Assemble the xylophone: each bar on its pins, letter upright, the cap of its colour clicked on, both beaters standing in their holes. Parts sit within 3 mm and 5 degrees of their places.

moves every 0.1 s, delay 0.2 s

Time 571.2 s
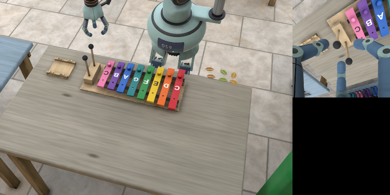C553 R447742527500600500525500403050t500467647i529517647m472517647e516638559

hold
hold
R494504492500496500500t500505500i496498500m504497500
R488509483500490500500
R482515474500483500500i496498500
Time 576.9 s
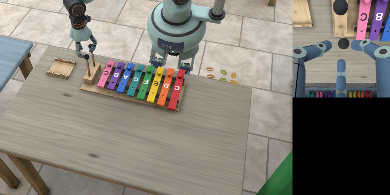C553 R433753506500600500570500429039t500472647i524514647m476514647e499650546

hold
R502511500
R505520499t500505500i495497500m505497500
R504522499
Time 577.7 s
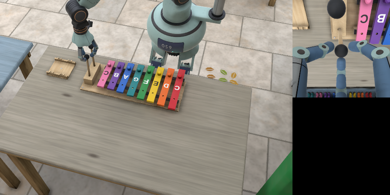C553 R434762506500600500570500429027t500478647i519511647m481511647e496653543

Rt500503499i496498498m505497498
hold
Ri496498498
Rt500503499
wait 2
R499500501
R497500501
R496500501
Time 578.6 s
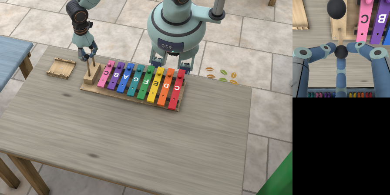C553 R434762506500600500570500429023t500481646i517510646m483509646e496653544

R496500501
R497500501
R498500501
hold
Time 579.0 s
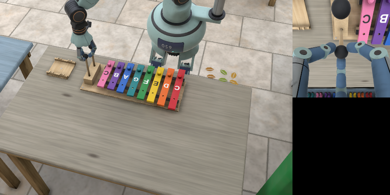C553 R433762507500600500570500429023t500481646i517510646m483509646e495653544

R499500500
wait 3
Rt500502499i498499499m503498499
Rt500501500i499500500m501499500
Rt500499500i501501500m499501500
Rt500497500i503502500m497502500
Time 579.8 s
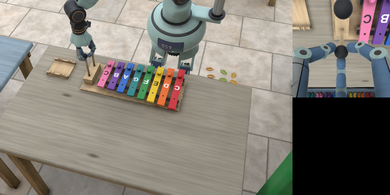C553 R432762507500600500570500429023t500480646i517510646m483509646e495653544

Rt500495500i504502500m496503500
Rm496502500
Rt500497500m497502500
Ri502501500
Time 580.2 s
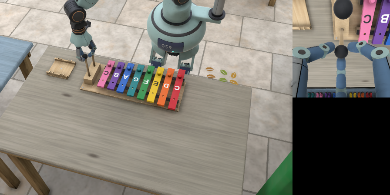C553 R432762507500600500570500429030t500477647i520512646m480511647e495653544

Rt500497500i503502500m497502500
R500496500
R500492500
R500487500
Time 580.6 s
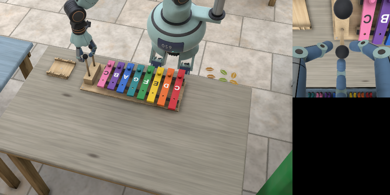C553 R432762507500600500570500429037t500473647i523513646m477513647e495653544

R500483500
R500483500
R500486500
R500493500
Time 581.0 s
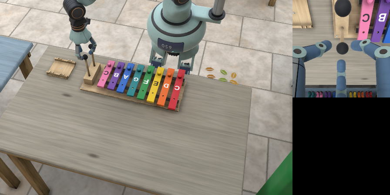C553 R432756507500600500570500429040t500472647i524514646m476514647e498651545

hold
hold
R500499500
R500496500t500498500i502501500m498501500
R503483502
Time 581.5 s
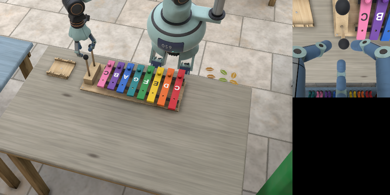C553 R432753507500600500570500429040t500472647i524514646m476514647e498650546

R509472505t500496500i504502500m497502500
R518474511
R524483515t500497500m498501500
R521491513
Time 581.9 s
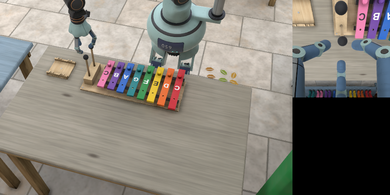C553 R435745508500600500570500429046t500469647i527515646m473515647e504646549

R514496509
R506499504
R502500501
hold
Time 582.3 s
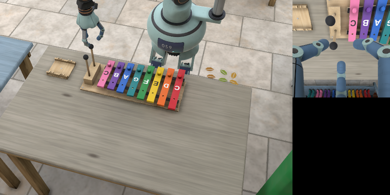C553 R443742513500600500570500429049t500467647i528516646m472516647e510642553

hold
hold
hold
hold
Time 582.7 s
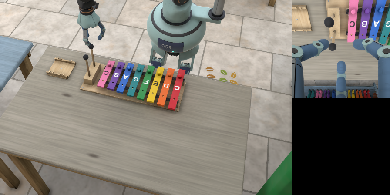C553 R443742513500600500570500429049t500467647i528516646m472516647e510642553

hold
hold
hold
hold
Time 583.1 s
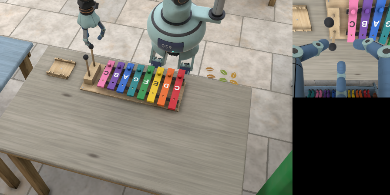C553 R443742513500600500570500429049t500467647i528516646m472516647e510642553

done
